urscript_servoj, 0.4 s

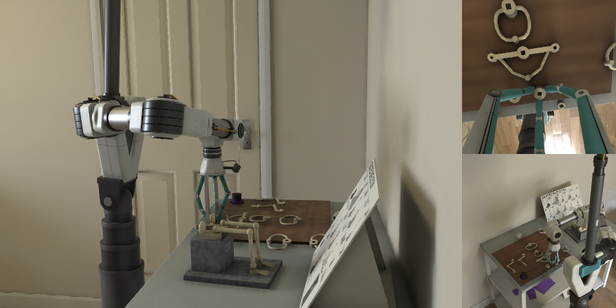R joints 100 37 -104 120 -91 79 26, 382 -60 20, 0 0 -100, -54 -84 0, 22, tips 0 -16 199, 17 10 199, -14 9 199. Torso joints 292. Camera 897 -1583 485, -28 95 -16, 96 28 -3
servoj([1.7482, 0.6404, -1.8082, 2.0961, -1.5967, 1.3812, 0.4477])
rq_move(223)
set_thumb([0.000, -0.016, 0.199])
set_index([0.017, 0.010, 0.199])
set_middle([-0.014, 0.009, 0.199])
set_torso([0.292])

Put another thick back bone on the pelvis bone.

servoj([1.7656, 0.6463, -1.7941, 2.1012, -1.5726, 1.3954, 0.4435])
rq_move(245)
set_thumb([0.000, -0.007, 0.196])
set_index([0.005, 0.002, 0.195])
set_middle([-0.003, 0.002, 0.195])
